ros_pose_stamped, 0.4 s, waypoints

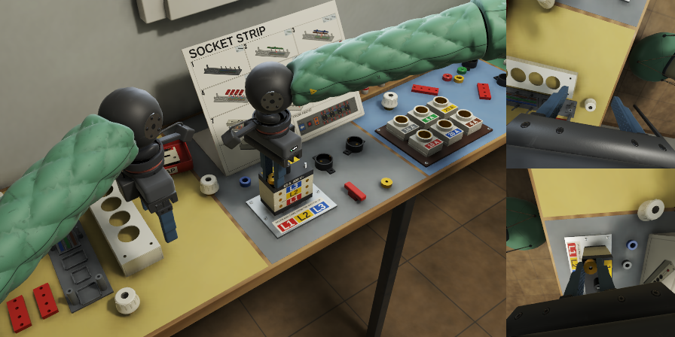R 756 3 103, 0 0 -100, 97 25 0, 22. L 714 248 157, 0 0 -100, -99 -11 0, 80. Camera 148 323 747, 68 -31 -67, -46 -89 -5
right_pose: {position: {x: 0.7557, y: 0.0030, z: 0.1025}, orientation: {x: -0.613, y: -0.790, z: 0.000, w: 0.000}}
right_gripper: {position: 0.0221}
left_pose: {position: {x: 0.7144, y: 0.2475, z: 0.1565}, orientation: {x: 0.745, y: -0.667, z: 0.000, w: 0.001}}
left_gripper: {position: 0.0797}

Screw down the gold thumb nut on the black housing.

right_pose: {position: {x: 0.7555, y: 0.0035, z: 0.1032}, orientation: {x: -0.726, y: -0.688, z: 0.000, w: 0.000}}
right_gripper: {position: 0.0331}
left_pose: {position: {x: 0.7143, y: 0.2476, z: 0.1566}, orientation: {x: 0.745, y: -0.667, z: 0.000, w: 0.001}}
